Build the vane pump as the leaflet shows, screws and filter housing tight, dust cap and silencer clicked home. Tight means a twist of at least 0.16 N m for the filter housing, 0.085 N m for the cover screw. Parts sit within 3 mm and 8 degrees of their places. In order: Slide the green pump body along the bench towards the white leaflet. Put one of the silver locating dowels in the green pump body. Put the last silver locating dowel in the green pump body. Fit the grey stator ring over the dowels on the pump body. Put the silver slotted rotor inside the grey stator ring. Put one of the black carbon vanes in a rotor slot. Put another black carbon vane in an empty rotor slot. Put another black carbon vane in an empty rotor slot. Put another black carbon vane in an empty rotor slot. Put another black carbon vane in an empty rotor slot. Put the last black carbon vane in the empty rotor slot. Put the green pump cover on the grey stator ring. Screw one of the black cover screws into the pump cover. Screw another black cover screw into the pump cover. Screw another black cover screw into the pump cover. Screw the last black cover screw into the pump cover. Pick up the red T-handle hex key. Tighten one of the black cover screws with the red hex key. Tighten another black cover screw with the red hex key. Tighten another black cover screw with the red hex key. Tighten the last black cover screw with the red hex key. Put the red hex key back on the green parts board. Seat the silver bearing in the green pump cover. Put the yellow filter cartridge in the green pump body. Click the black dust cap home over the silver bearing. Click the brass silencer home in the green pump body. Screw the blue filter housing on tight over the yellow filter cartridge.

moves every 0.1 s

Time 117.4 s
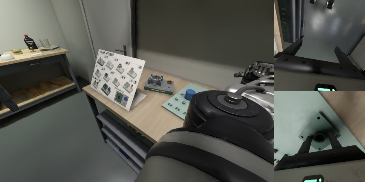C536 R646602356500600500599500515042e600533302 L422541275500600500438500421110e398511212 E448536

R500500500500500500460
R500500500500500500490
R500500500500500500490
R500500500500500500490
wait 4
R500494500
R497487501500501500500
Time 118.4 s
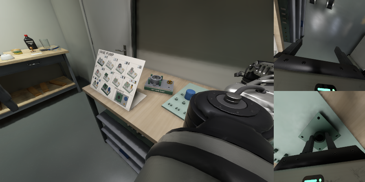C536 R646600356500600500599500515038e600533302 L422541275500600500438500421110e398511212 E448536

R483480503500504500500e505485486
R466478506500508500500
R451478510500511500500
R440480512500512501500
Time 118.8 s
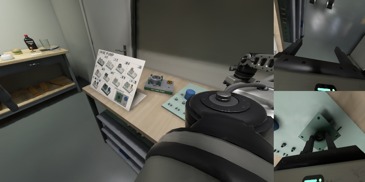C536 R630592360501600500600499502038e602524295 L422541275500600500438500421110e398511212 E448536

R435483513500512501500
R435484512500513501500e497483499
R435485513500513501500e495487504
R435485513500513500500e494490510
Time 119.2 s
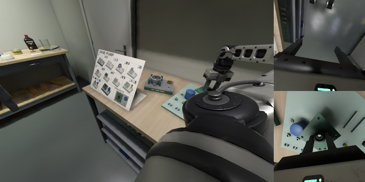C536 R603585365500600500599500484038e600516294 L422541275500600500438500421110e398511212 E448536

R434485513500513500500e492490515
R435485513500513501500e491492518
R435486513500513501500e489495522
R436486513500513501500e487498526
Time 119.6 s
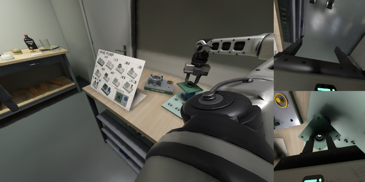C536 R575579371501600500594499466038e597512301 L422541275500600500438500421110e398511212 E448536

R435485513500513500500e486503529
R437485513500513500500
R446488511500511500500
R459491508500509501500
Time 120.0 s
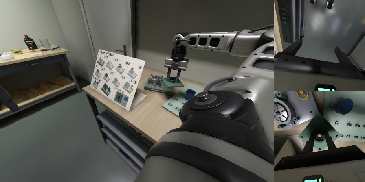C536 R551574376501600500587499450038e590515314 L422541275500600500438500421110e398511212 E448536

R478494504
R493497501
R500499500
hold
R500499500500501500500
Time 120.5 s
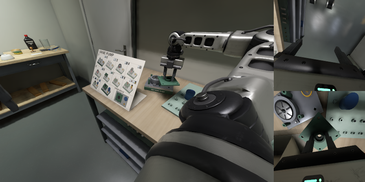C536 R547573376500600500585500448038e588516317 L422541275500600500438500421110e398511212 E448536

hold
hold
B501500500
B507500500
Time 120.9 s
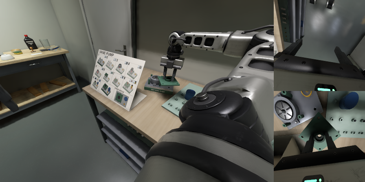C536 R547573376500600500585500447038e588516317 L422541275500600500438500421110e398511212 E448536

B517500500
B529500500
B541500500
B551500500
